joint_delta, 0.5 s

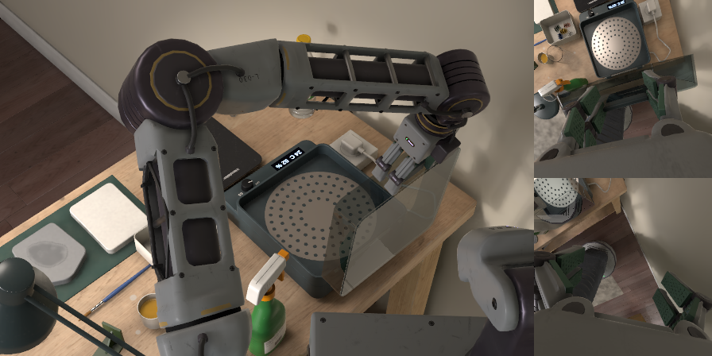R joints 138 55 -114 108 -61 98 -131, 502 -271 1379, 0 0 -100, 0 -100 0, 112. L joints 124 18 -114 102 -75 79 119, 539 -4 1238, 21 17 -96, 67 -74 1, 70. Torso joints 509. Camera -297 175 2197, 64 3 -77, 3 -100 -1

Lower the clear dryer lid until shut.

R499501499500499500499500 L473564462404491494350495
